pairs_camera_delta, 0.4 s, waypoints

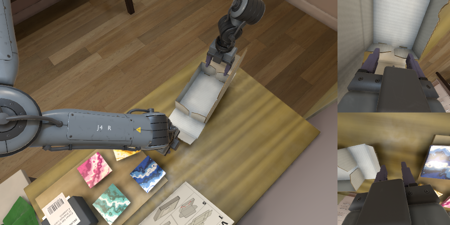R 5 116 768, 16 32 93, -53 83 -20, 41. L 204 -189 882, 1 43 90, -84 -48 24, 74. Base. Camera 814, -4 -41 -91

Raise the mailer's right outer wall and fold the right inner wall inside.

R: position x=+20 y=-22 z=+26 rotation rx=+8.1 ry=+2.3 rz=-1.9 | L: position x=+2 y=+3 z=+9 rotation rx=+0.8 ry=-0.7 rz=+0.3 grip=+1 | base forward=+0 left=+0 turn_left=+0.0
